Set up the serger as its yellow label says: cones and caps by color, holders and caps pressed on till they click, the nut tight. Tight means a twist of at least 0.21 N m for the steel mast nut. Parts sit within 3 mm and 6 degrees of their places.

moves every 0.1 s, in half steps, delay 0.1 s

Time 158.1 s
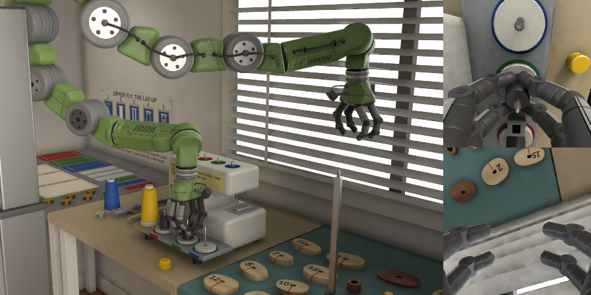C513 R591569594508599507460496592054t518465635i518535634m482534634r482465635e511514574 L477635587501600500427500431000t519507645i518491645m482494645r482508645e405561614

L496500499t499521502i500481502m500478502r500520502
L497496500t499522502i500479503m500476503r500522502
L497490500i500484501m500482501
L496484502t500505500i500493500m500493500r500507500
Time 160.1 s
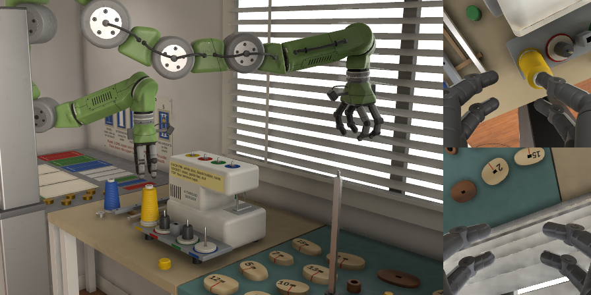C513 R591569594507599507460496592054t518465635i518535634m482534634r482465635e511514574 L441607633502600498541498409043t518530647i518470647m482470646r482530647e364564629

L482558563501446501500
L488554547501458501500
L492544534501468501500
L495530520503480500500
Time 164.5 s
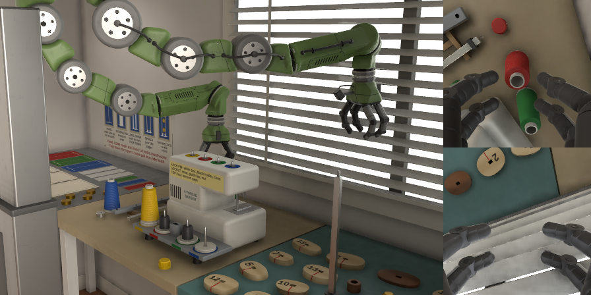C513 R596569600508599508459496591054t518465635i518535634m482535634r482465635e516514579 L494616685500600500597500524043t518530647i518470647m482470646r482530647e422554656

L497510500
L497522500
L497534500503500500500
L497542500
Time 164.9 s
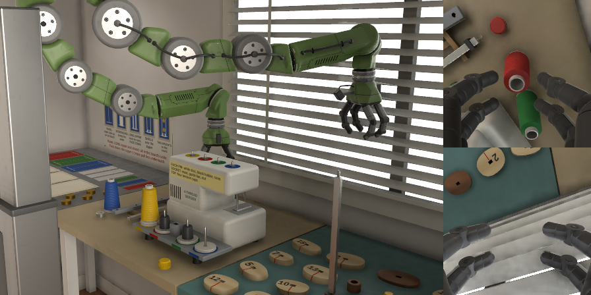C513 R596569600508599508459496591054t518465635i518535634m482534634r482465635e516514579 L494621685500600500597500523043t518530647i518470647m482470646r482530647e423555655

L497542500
Rm500501501 L496534502
L496522502
L497514500
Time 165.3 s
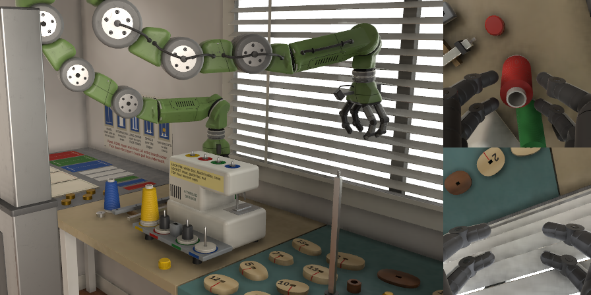C513 R596569600508599508459496591054t518465635i518535634m482535634r482465635e516514579 L494628685500600501597500523043t518530647i518470647m482470646r482530647e423556656

hold
L497500500
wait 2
L494500500t500494500i500506500m500505500r500494500
L494504500497502500500t500488500i500511500m500511500r500488500
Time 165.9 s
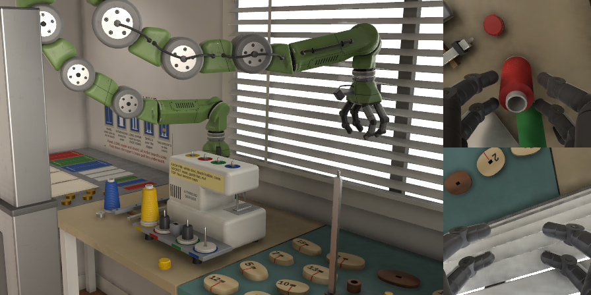C513 R596569600508599508459496591054t518465635i518535634m482535634r482465635e516514579 L494629685500600501597500523043t518530647i518470647m482470646r482530647e423556656

Lt500487500i500512500m500512500r500488500
L497502500t500492500i500511500m500512500r500488500
Lt500499500i500505500m500501500r500499500
Lt500494498i500508497m500509497r500491497
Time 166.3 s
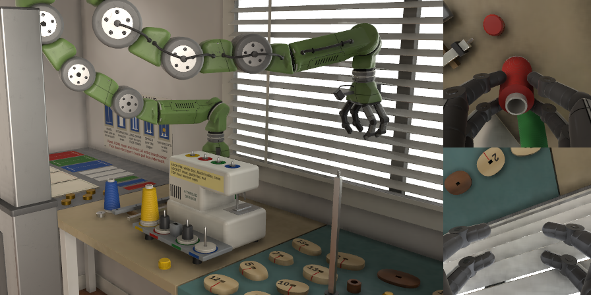C513 R596569600508599508459496591054t518465635i518535634m482535634r482465635e516514579 L494630685500600500597500523022t518519647i518481647m482479647r482520648e423556656

L496502499t500487494i500516493m500517493r500482492
Lt500482492i500522490m500524490r500474489
Lr500475489
Lt500487495m500524490
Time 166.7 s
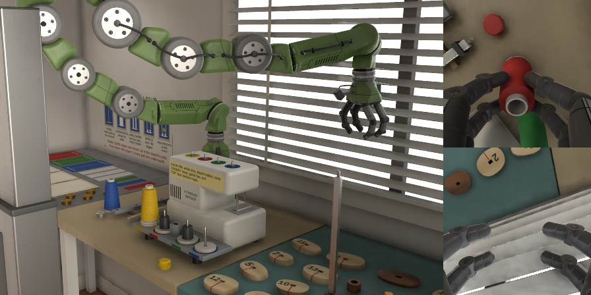C513 R596569600508599508459496591054t518465635i518535634m482535634r482465635e516514579 L494630685500600500597500523015t519514645i518483646m482480646r482519647e423556656

L497496500t499488495i500520491m500523491r500476490
L497492500
L497482500
L497474500
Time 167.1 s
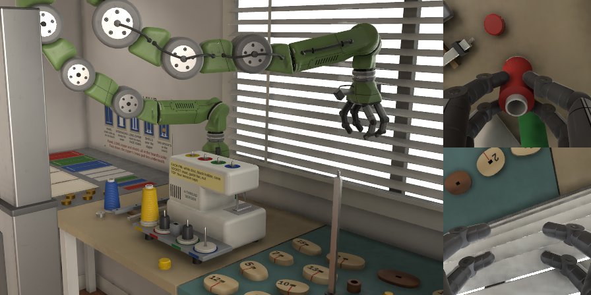C513 R596569600508599508459496591054t518465635i518535634m482535634r482465635e516514579 L494629685500600500597500523014t519513645i518484646m482480646r482519647e423556656

L491464497
Rm500500499 L486452492500498500500
L468444481500496500500
L451440470500494500500
